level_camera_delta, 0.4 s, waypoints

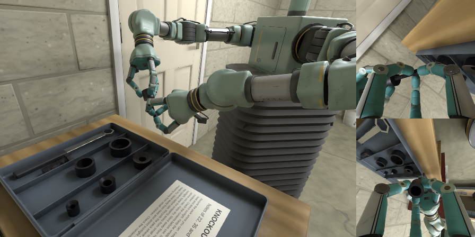R -84 202 569, 13 80 -59, 99 -11 7, 26, tips 0 -20 145, 19 11 146, -18 11 145. L -59 258 525, -73 52 45, 25 80 -54, 10, tips 0 13 131, 11 -6 132, -12 -6 132. Camera 1116, 2 45 89, 100 -5 0

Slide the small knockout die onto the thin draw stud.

R503508493495500497485t500521489i470484479m529487481 L500500500500500500490t500487490i483510485m517509486
